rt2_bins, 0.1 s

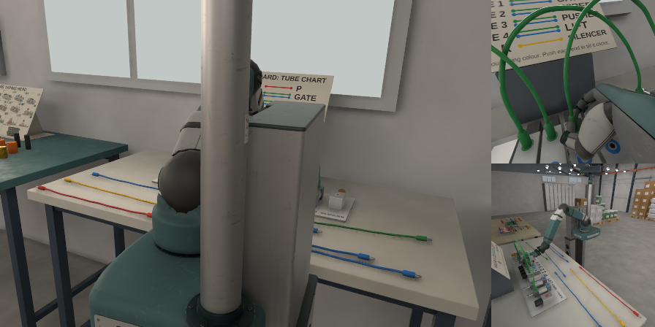R 141 -727 57, 56 -57 -60, -66 -75 9, 2, tips 19 34 106, 20 57 108, 7 45 63. Base. Camera -202 554 502, 28 -92 -29, -95 -30 4

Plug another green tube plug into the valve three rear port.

0 127 129 128 128 128 128 242 128 126 129 128 130 128 128 128 128 128 128 128
